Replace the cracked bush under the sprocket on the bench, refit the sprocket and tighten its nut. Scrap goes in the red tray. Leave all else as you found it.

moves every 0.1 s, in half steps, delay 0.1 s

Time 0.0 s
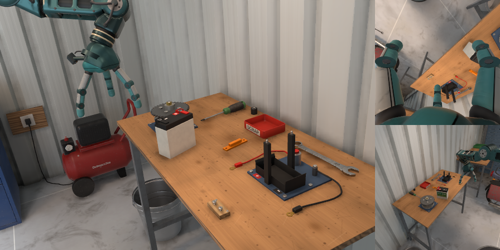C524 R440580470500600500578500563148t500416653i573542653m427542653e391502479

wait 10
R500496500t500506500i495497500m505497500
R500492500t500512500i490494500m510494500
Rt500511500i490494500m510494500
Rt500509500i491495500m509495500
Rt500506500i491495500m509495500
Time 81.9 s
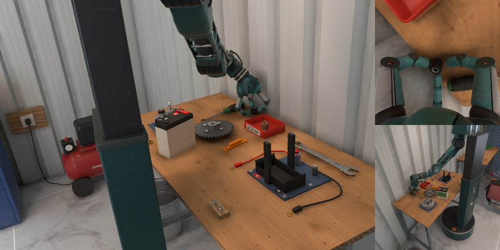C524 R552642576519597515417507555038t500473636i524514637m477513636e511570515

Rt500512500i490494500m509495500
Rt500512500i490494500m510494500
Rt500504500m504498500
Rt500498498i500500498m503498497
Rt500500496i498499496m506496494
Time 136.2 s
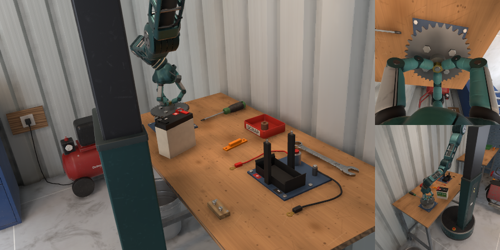C524 R469622565500600500402500482021t500481636i516509636m484509636e477547504

R500500500500386500500
R500500500500388500500
R502500498502388500500t500499500i501500500
R502500498502392500500
R502500500502398500500t500499501m499500501
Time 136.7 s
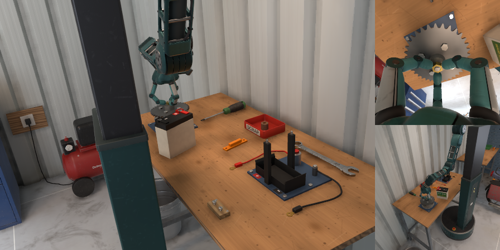C524 R469622564500600500464500407022t500480636i517510636m483510636e485558488

R502500502502430500500
R502500502
R500500500500494500500i501500501
hold
hold
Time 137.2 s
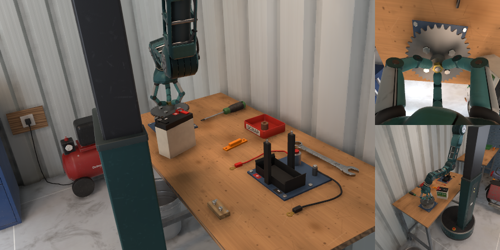C524 R469621565500600501504501400023t500480637i517510636m483510637e489560483

R500502498500502500500t500502500i499499500m501499500
R502502498498504500500t500505500i496497500m504497500
R500502500498506500500t500505500
R500500502500516500500t500501499i499499499m501499499
R500500500500548500500t500501498i497498497m503498497
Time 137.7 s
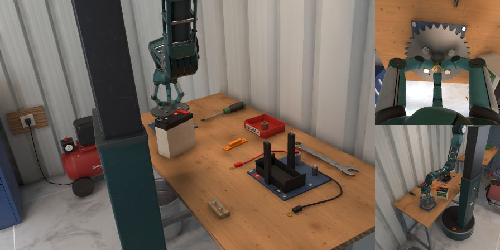C524 R470622565500600500500500400017t500483637i515508637m485508637e489560484

R500500498500582500500t500503497i495497496m505497496
R500500500500602500500m505497496
R500498500500610500500t500504497i495497497m505497496
R500498500500612498500t500505497i495497496m506496495
R500498502500612498500m507496495
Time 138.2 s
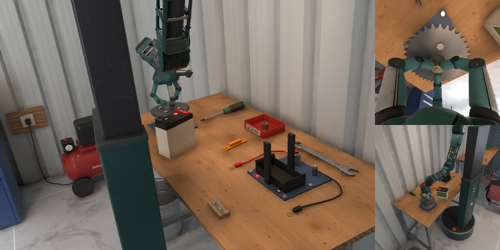C524 R469622564500600500429500430016t500483636i513508635m486508636e483556490

R500498502502612500500
R500498500502612500500
R500496500500606500500
R500496502498600500500
R502496500500578500500
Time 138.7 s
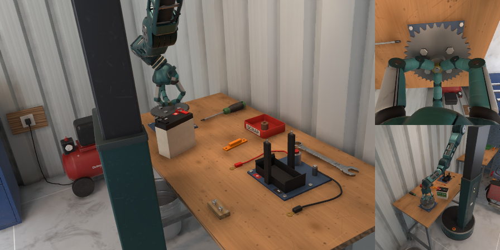C524 R469622565500600500402500522016t500484635i514508635m486508635e476543508

R502496500500540500500
hold
Rt500503498i495497497m505497497
Ri496498497m504497497
R500498498500498500500t500501499i498499498m502498498
R500498498500492500500t500501500i499500500m501500500
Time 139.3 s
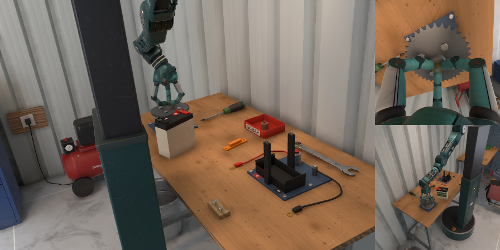C524 R469622565500600500411500547016t500484636i514508635m486508636e474534518

R500498500500470500500t500499500i501500500m499500500
R500500500500434502500t500498500i501501500m499501500
R500500498500406502500t500498499i502501499m498501499
R500500498502392500500t500498500
R500500498502388498500t500499500
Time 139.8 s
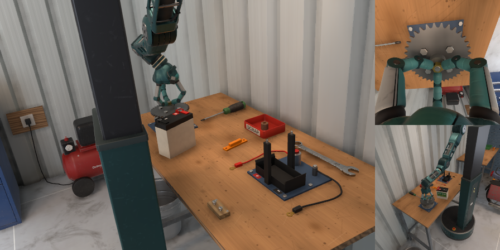C524 R469622565499600500400499506020t500482636i516509636m485509636e476544508

R500500498500388498500
R500500498500388500500
R502500500500388500500i500500501m499500501
R502500500500388500500i501500501
R502500500500392500500t500499501
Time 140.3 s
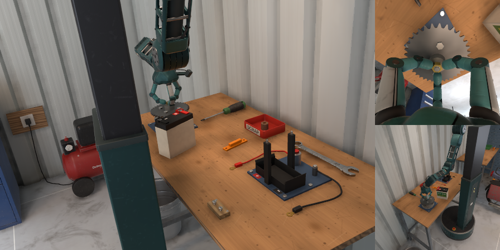C524 R469622564500600499443500418022t500481636i517510635m484509635e484557489

R502500500502406500500
R502500502502444500500
hold
R500500500500496500500
hold
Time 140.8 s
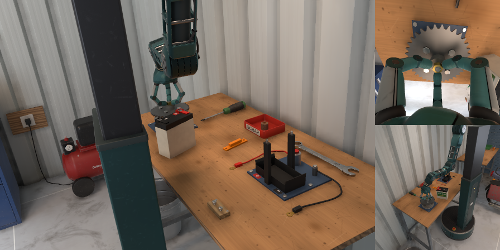C524 R470622565500600500503500400023t500480637i517510636m483510636e489560484

hold
R500502498500502500500t500504500i498499501m502499501
R500502498500504500500t500505500i496498501m504498501
R500502498500506500500t500505500
R500500500500516500500t500501499i498499499m502499499
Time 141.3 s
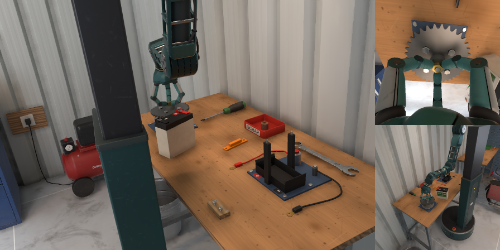C524 R470622565500600501503501400019t500483637i516509637m485509637e489560483

R500500500498548500500t500502497i496498496m504498496
R500500498498582500500t500505496i493496494m507496494
R500500500500602500500t500506496m508496494
R500498500502610500500t500507497i493496496
R500498500502612500500t500506497m508495495
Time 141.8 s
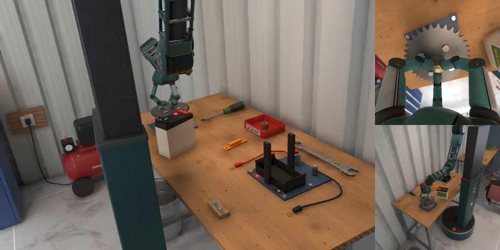C524 R470622564500600499453499412015t500484636i514508635m486508636e485558488

R500498500500612500500
R500498500500612500500
R500498500500612500500
R500498500500606500500
R500498500500596500500
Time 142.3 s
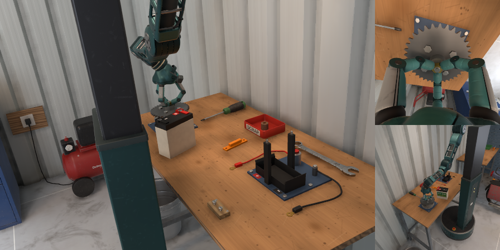C524 R469622564500600500400500494015t500484636i514508636m486508636e477547505

R500498500500578500500
R502496500500544500500
hold
hold
R500498500500492500500t500505497i494496496m506496495
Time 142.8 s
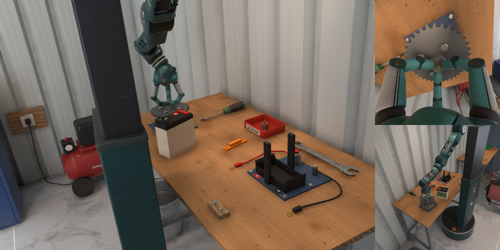C524 R469622565500600500412500547015t500484636i514508636m487508636e474534517

R500498500500482500500t500502499i497498498m503498498
R500498500500448500500t500499500i501500500m500500499
R500498500500414500500t500499500m499501500
R500500498500394500500t500498500i501501500m498501500
R500500498502388500500t500498499i502501499m497501500
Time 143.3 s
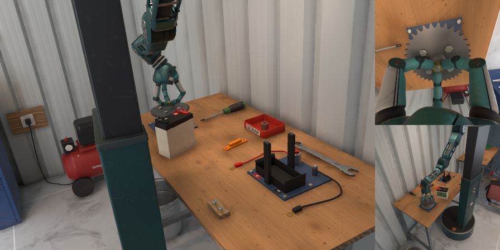C524 R469622565500600500401500514017t500483636i515509637m486508636e475542509

R500500498502388500500t500498499
R502500498500388500500t500498499i502501499m498501499
R502500498500388500500t500499500m499501500
R502500500500388500500i501500500
R500500500502390500500i500500501
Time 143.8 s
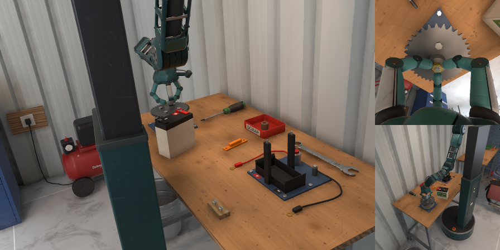C524 R469622564500600499436499423024t500480636i517510636m483510636e483556490

R500500500502396500500
R502500500502428500500
R502500502502468500500
hold
hold
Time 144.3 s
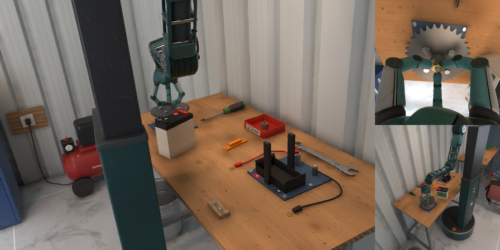C524 R470622565500600501503501400024t500480636i518510637m483510636e489560484

Rt500501501i499499500m501500501
R500502498500502500500t500505501i496497500m504498501
R502502498500506500500m504498500
R500500500500516500500t500502500i498499500m502499500
R500500500498548500500t500501498i498499498m503498497
